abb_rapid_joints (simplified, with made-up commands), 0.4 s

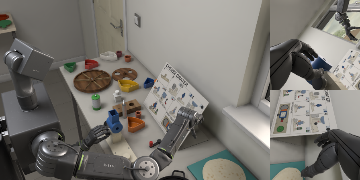R joints 69 29 -57 68 64 -58 -28, 702 -157 231, 30 -14 -94, 61 79 7, 72, tips 13 -3 105, 18 82 105, 3 81 105, -10 82 102, -24 82 89. L joints -27 12 -20 98 12 58 -31, 372 125 105, 100 0 0, 0 26 -97, 31, tips 14 -21 104, 18 -64 105, 3 -64 105, -10 -64 102, -23 -66 92. Torso joints 830. Base. Camera 48 -899 1151, 35 73 -59, 90 -44 -2
T_ROB_R: MoveAbsJ [69.1,28.9,-56.8,67.6,64.3,-58.1,-28.0], v10, fine, tool0;
T_ROB_R: g_MoveTo 71.9;
T_ROB_R: Set_thumb [12.6,-3.0,104.5];
T_ROB_R: Set_index [17.7,81.7,105.4];
T_ROB_R: Set_middle [3.4,81.3,105.3];
T_ROB_R: Set_ring [-10.4,82.3,102.2];
T_ROB_R: Set_little [-23.7,82.4,88.7];
T_ROB_L: MoveAbsJ [-27.5,11.7,-19.8,98.3,12.0,58.1,-31.3], v10, fine, tool0;
T_ROB_L: g_MoveTo 30.6;
T_ROB_L: Set_thumb [14.2,-21.0,103.9];
T_ROB_L: Set_index [17.8,-64.1,105.3];
T_ROB_L: Set_middle [3.4,-64.2,105.0];
T_ROB_L: Set_ring [-10.3,-64.3,102.4];
T_ROB_L: Set_little [-23.2,-66.3,92.0];
Set_torso [829.8];
Set_base [0.0,0.0,0.0];

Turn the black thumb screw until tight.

T_ROB_R: MoveAbsJ [69.1,29.0,-56.7,67.8,64.3,-58.1,-27.9], v10, fine, tool0;
T_ROB_R: Set_thumb [12.8,-2.6,104.4];
T_ROB_R: Set_index [17.6,81.2,105.2];
T_ROB_R: Set_middle [3.4,81.3,105.7];
T_ROB_R: Set_ring [-10.5,82.1,102.3];
T_ROB_R: Set_little [-23.7,82.5,89.2];
T_ROB_L: MoveAbsJ [-26.1,13.1,-18.9,93.3,12.6,62.0,-28.9], v60, fine, tool0;
T_ROB_L: g_MoveTo 37.7;
T_ROB_L: Set_thumb [13.5,-14.1,104.5];
T_ROB_L: Set_index [17.8,-64.2,105.3];
T_ROB_L: Set_middle [3.5,-64.1,104.9];
T_ROB_L: Set_ring [-10.2,-63.8,102.3];
T_ROB_L: Set_little [-23.2,-66.5,92.0];
